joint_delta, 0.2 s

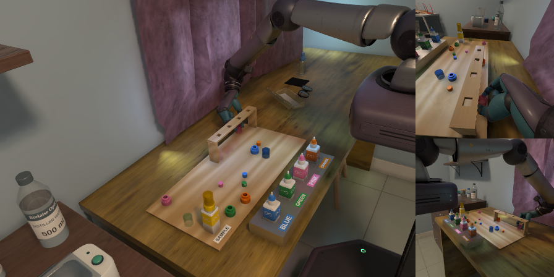R joints 15 88 -7 42 -137 -86 82, 562 -42 34, -52 13 -85, 26 97 0, 10, tips 15 29 124, 15 63 126, 6 44 69, -10 40 61, -21 40 55. Torso joints 761. Base. Camera 13 806 635, 54 -65 -54, -81 -59 -9

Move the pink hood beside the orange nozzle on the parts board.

R497496498477502480519490t500508498i501492498m500500497r500500497l500500499
